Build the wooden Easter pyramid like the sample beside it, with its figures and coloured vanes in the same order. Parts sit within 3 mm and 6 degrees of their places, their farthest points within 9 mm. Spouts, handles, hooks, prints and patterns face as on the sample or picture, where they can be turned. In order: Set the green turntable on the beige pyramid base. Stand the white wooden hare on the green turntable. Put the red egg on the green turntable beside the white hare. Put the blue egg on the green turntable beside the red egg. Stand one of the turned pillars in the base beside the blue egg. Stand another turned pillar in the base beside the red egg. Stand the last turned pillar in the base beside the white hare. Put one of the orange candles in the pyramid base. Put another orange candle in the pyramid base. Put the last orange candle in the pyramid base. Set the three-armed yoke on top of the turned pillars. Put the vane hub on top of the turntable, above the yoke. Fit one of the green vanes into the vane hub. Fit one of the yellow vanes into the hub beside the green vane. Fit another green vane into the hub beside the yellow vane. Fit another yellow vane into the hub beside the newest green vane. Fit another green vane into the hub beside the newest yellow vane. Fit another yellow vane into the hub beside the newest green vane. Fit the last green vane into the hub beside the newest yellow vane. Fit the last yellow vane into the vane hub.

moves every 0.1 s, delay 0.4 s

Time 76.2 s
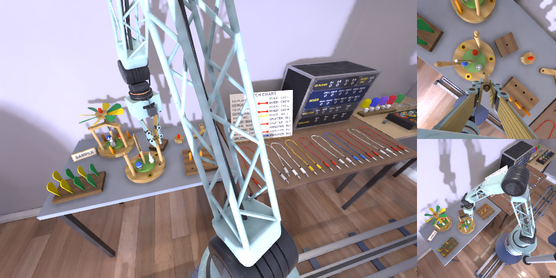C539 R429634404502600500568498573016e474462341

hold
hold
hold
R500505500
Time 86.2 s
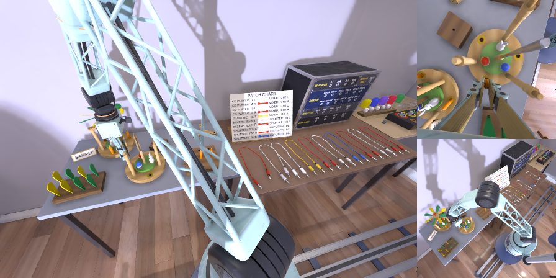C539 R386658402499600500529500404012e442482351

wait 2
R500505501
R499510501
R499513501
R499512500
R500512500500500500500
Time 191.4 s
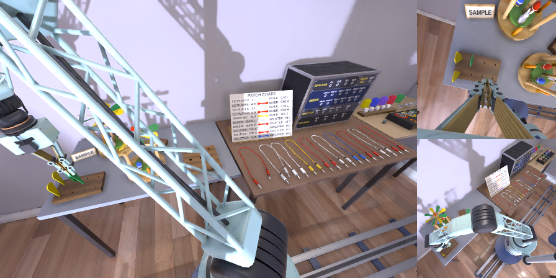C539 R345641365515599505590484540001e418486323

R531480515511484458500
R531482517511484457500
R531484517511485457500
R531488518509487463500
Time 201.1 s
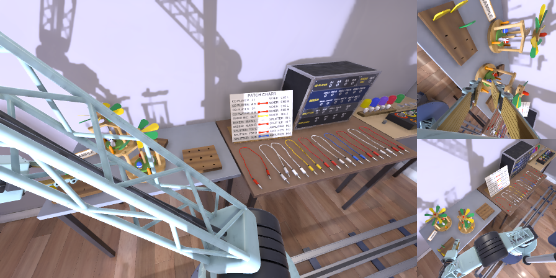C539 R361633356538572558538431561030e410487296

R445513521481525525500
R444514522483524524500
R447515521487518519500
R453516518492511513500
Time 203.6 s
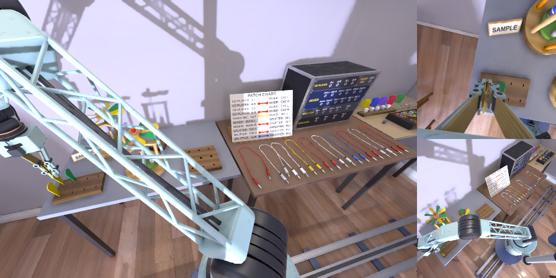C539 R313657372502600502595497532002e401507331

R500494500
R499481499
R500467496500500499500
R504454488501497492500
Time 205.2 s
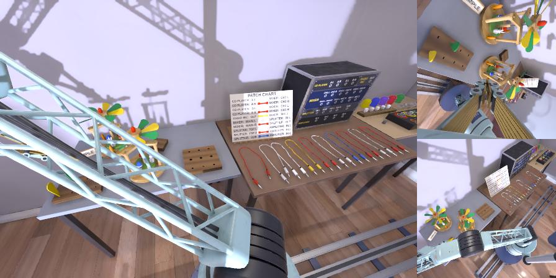C539 R351617367572559538535423554001e391511311

R539506529503495486500
R526505520501498495500
R513503510
R504501503
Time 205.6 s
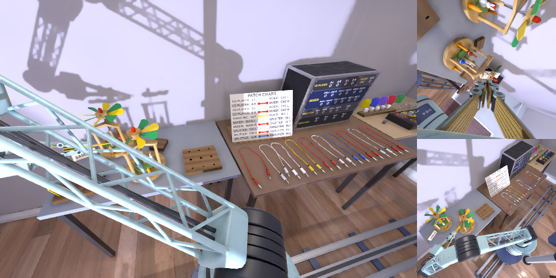C539 R373618379581517557485413547001e386519311

hold
hold
hold
hold
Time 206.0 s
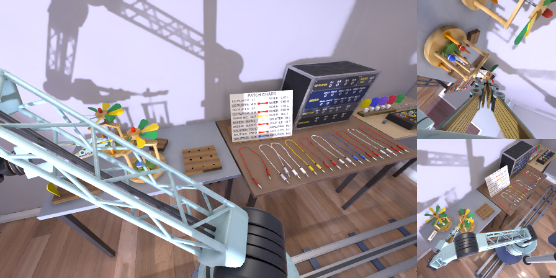C539 R380619384580513558480413546001e387519315

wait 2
R501502502501500498500
R503504503501499497500
R504504504
R505501503
R504501503
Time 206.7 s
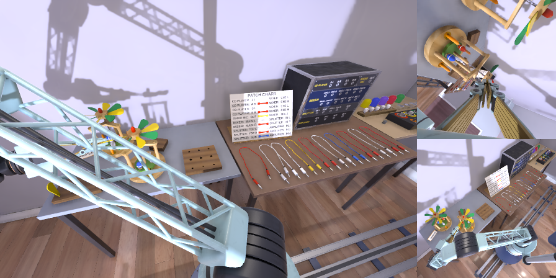C539 R380619384580512558480413546001e387519315

R504500503
R504500503500500501500
R504499503
R504499503499500501500
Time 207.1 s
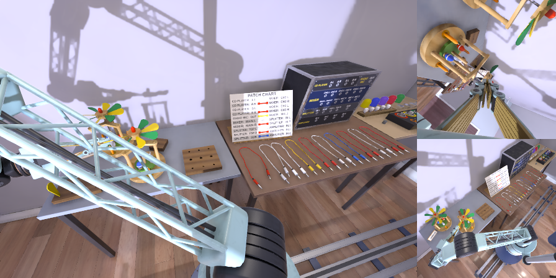C539 R382620386580510559478414545001e386520316

R504500503
R505500503
R504501502
R503501502
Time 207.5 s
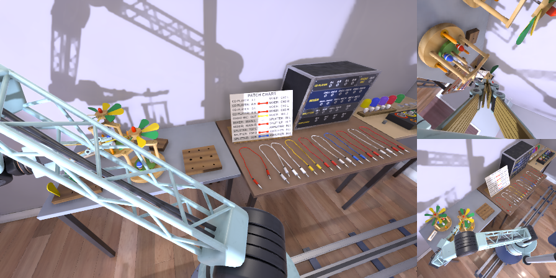C539 R383620387580511559478413545001e387519317

hold
hold
R500500500
hold
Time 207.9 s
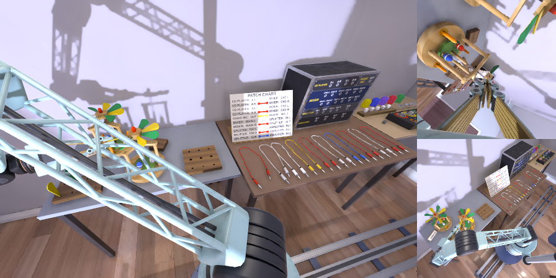C539 R385620388580511559479414546001e388518317

R499500500
hold
hold
hold
R500500499
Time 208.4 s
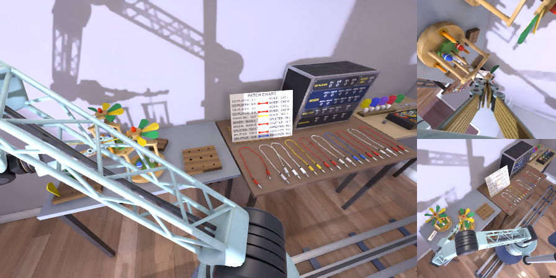C539 R385620388580512559479414546001e388518318

R501500499500499500500
R502500498500497500500
R503500496500495500500
R504500494500493501500
R506500492500491501500
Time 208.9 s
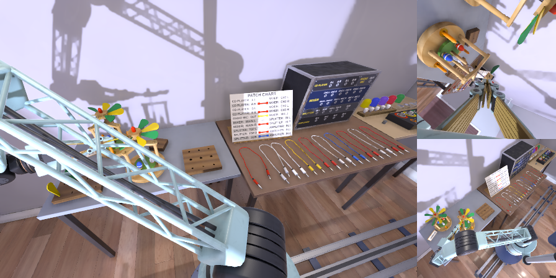C539 R385620388580511559478414546001e388518317

R508499490499488501500
R509499489499487500500
R510500490499487500500
R510500490499487500500
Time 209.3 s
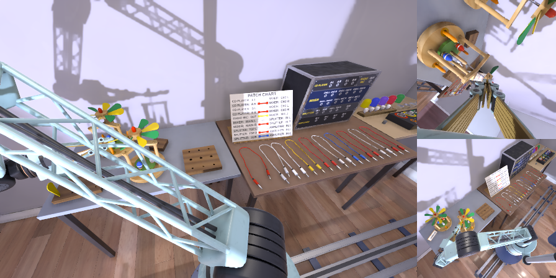C539 R386620386573511568474413542001e390514312

R512500491499487500500
R513499491499486501500
R513500492499486501500
R513500492499487500500
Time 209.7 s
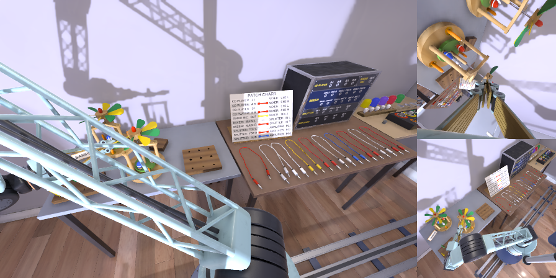C539 R390620382559511580466413537001e393507305

R513500494499488500500
R513500495499488500500
R512500495500489500500
R510500496500491500500
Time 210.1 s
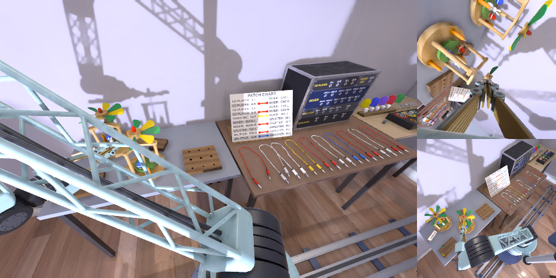C539 R396620378537511592458413527001e399498296

R508500498500493500500
R506500499499495500500
R503500500
R501500499500500499500
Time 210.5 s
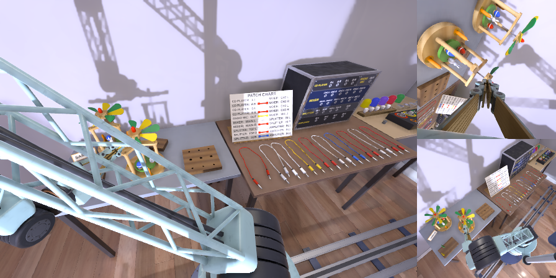C539 R401620376520511597454413519001e402494292

R500500500
hold
hold
hold
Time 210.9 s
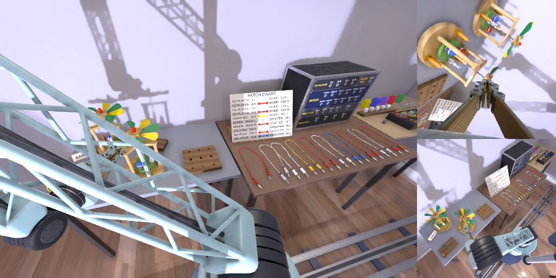C539 R403620376515512598453414518001e403493291

R501500500499500500500
R501499500
R501499500499500501500
hold
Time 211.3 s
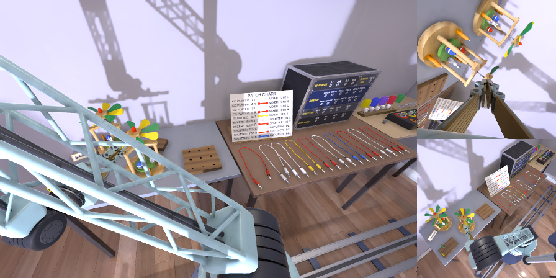C539 R403620376515512598453414517001e403493291

R499500500500500500500
R498500500500500500510
R498500500500500500504
hold
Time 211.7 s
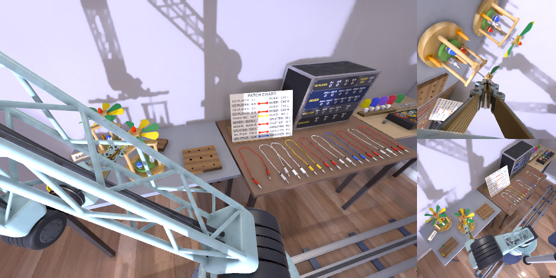C539 R403620376515513598453413518001e404492291

hold
hold
hold
R500500498500500500520
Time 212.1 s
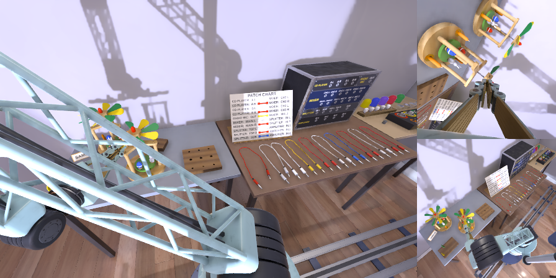C539 R402620376515513598453414518010e404492291

R499499493
R497497483
R495497472
R487500463498503503500
R477505459495507508500
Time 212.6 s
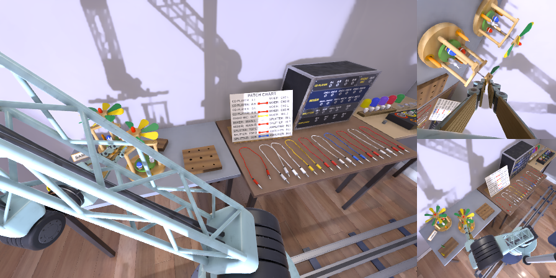C539 R402620375515513598453414518012e404492291

R467511467489515516500
R460516480483521523500
R456518494480524527500
R455517502479523529500
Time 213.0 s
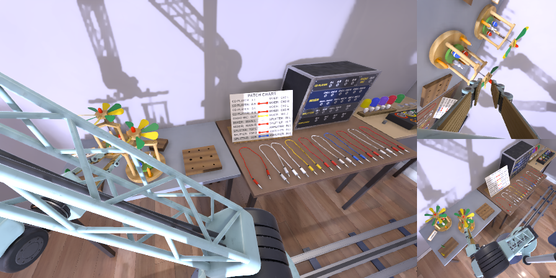C539 R397620361517516597458412522030e405490279

R454517509479523529500
R455517514478523529500
R453518518478524529500
R453516520479524529500
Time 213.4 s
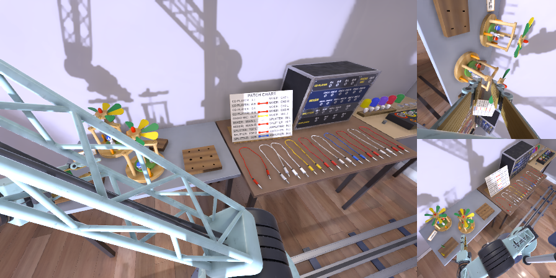C539 R380627355536547580501414550030e410485284

R452516522479524528500
R452516523479525528500
R450517525479527528500
R450517525480527527500
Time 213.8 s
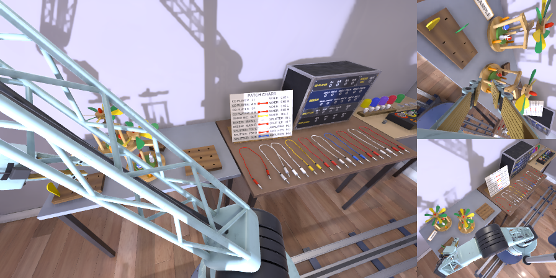C539 R361634361536580548551440562030e414484302

R449516525484522523500
R452515523489515517500
R465512515494508511500
R480508510
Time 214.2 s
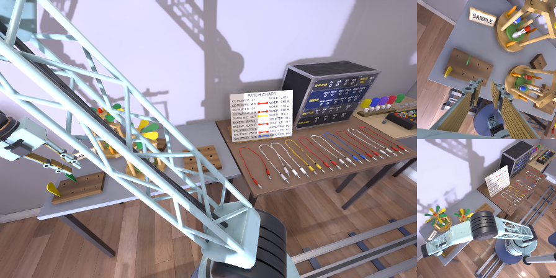C539 R341641369516598513587480546030e416488322

R492502504
hold
hold
hold
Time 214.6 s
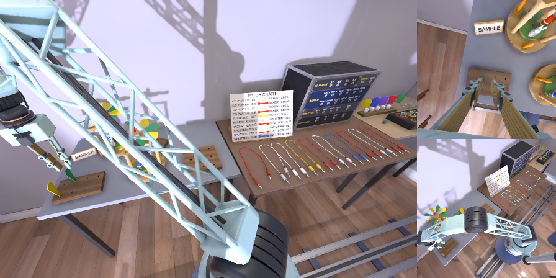C539 R326646376503600500594497533030e412496332

hold
hold
hold
R499505500500500500486
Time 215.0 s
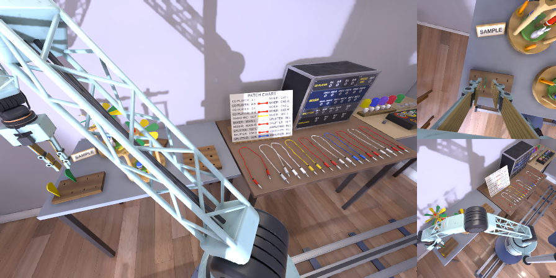C539 R326646376501600501594499533030e413495332

R499510500
R499519500500500499500
R499524499
R498523499501501499500
R499515500501501500484
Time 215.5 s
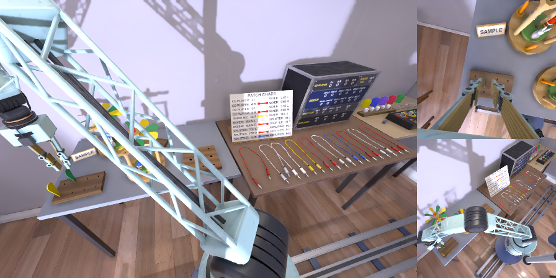C539 R325647376501600501594499533024e412495332

R499506500
R500503500
hold
hold
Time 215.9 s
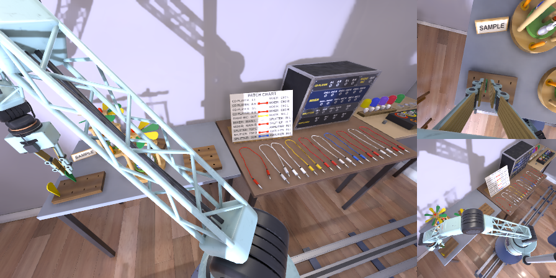C539 R325656376503600502594497533007e408501334

hold
R500500500
R500494499
R501479499500500499500
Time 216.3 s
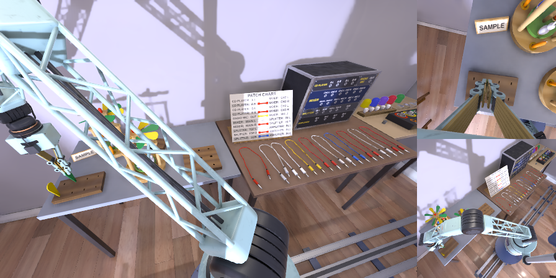C539 R325656376502600502595497533001e408501334

R503464498500498497500
R511458498503494487500
R521460499506490476500
R530467499509487467500
R536471501510485462500
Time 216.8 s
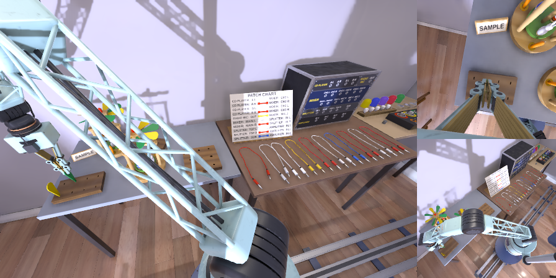C539 R325651376503600502594497533001e410497332

R541475502510485459500
R545477503510484458500
R547480504510484457500
R547481505510483457500
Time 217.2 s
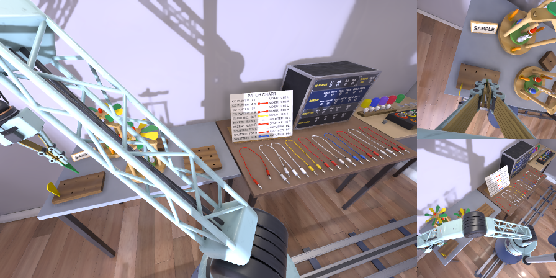C539 R335635375532594512583466545001e403502325

R547483507510483457500
R548483509509483458500
R546487513507486466500
R542492517505492476500
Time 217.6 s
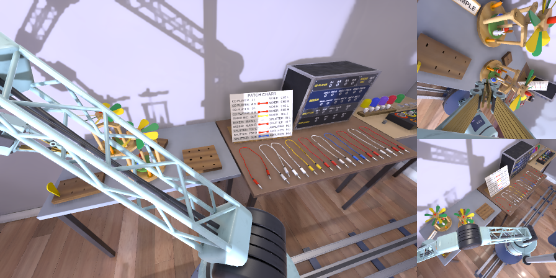C539 R351626377566569531548430553001e394511319

R531496515502497488500
R516500510
R506500503
R501501502500500500500
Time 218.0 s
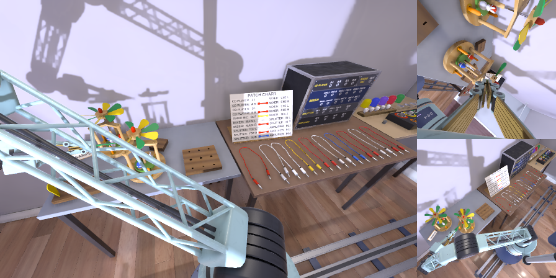C539 R373620382580519556488413547001e386520314

hold
hold
hold
hold
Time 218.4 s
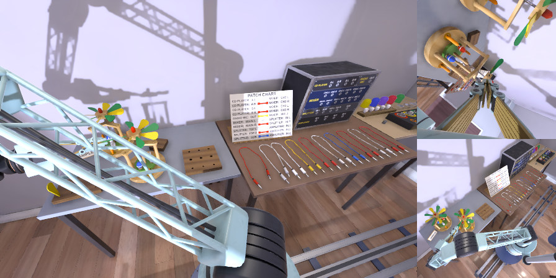C539 R379619385581514557481413546001e387519316

hold
R502501499500499498500
R504502499501499497500
R505502500501499497500
R505502502
R504501503
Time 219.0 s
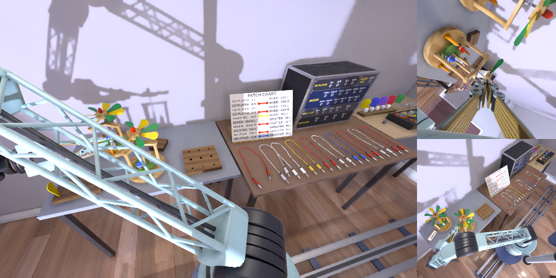C539 R379619385581513558481413546001e387520316

R504501503
R504500503499500501500
R504499503499500502500
R505499503
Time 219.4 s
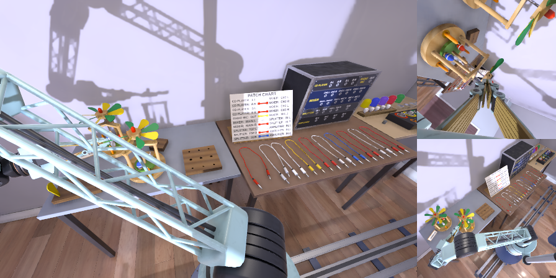C539 R381620386580510559477414545001e386520316

R505500503
R504500503
R503500502
R503500502
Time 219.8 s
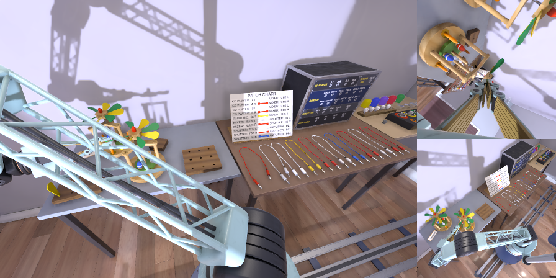C539 R383620387580512559479414546001e388519317

hold
hold
hold
R499500499
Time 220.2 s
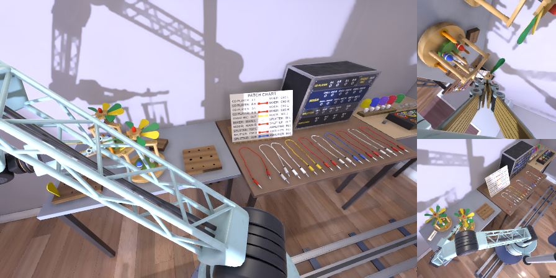C539 R384620388580512559479414546001e388518318

hold
hold
hold
hold
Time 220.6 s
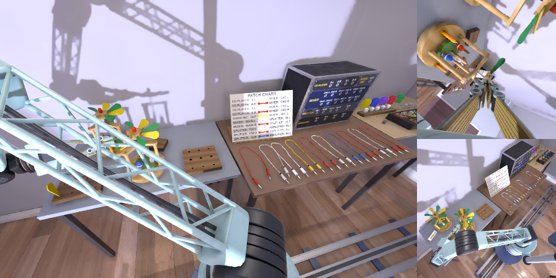C539 R384620388580512559479414546001e388518318

R500500499500499499500
R501500498500497499500
R503500496500495500500
R505500494500492500500
R506500492500490500500
R507500490500488500500
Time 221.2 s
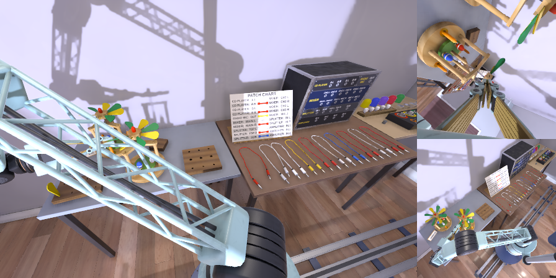C539 R384620387580512559478414546001e388518317

R509499489499487501500
R511499489499487501500
R512499489499487500500
R512500491499487500500
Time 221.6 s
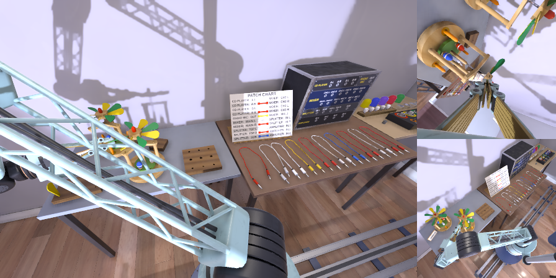C539 R386620385573511568473414543001e390514312

R512500491500487500500
R513500492500487500500
R513500492499486500500
R514499494499487500500
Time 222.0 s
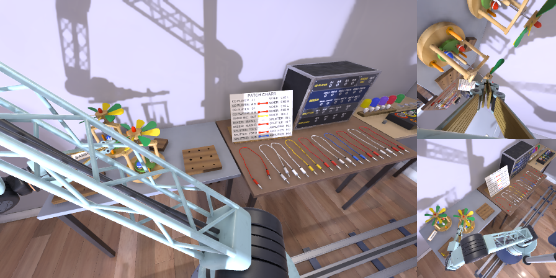C539 R391620381554511583464414535001e396503301

R514499495499488500500
R512500496500489500500
R511500496500490500500
R508500497500493500500
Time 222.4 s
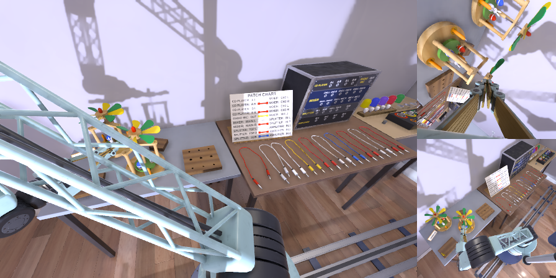C539 R396620378537511592458414527001e399498295

R506500499500496500500
R503500500500498499500
R502500500500500499500
hold
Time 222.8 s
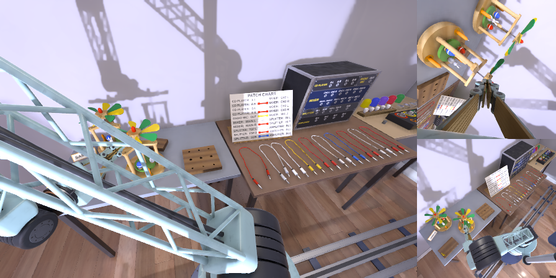C539 R402620376517512598453414518001e403493291

hold
hold
hold
R499499500499500500500
